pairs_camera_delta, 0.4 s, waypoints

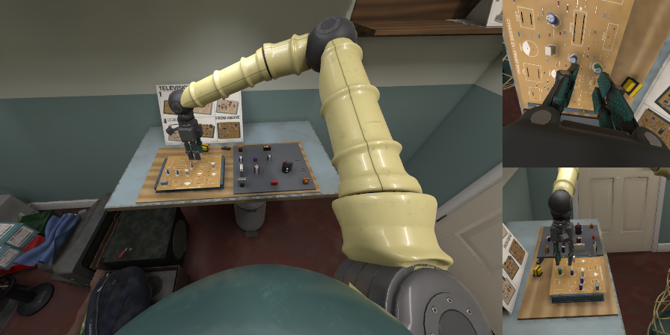R -245 -65 802, 0 70 71, 5 -71 70, 35. Camera 627, 0 -70 -72

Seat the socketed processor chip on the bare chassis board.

position x=+108 y=-68 z=+105 rotation rx=+0.2 ry=+5.2 rz=+5.3
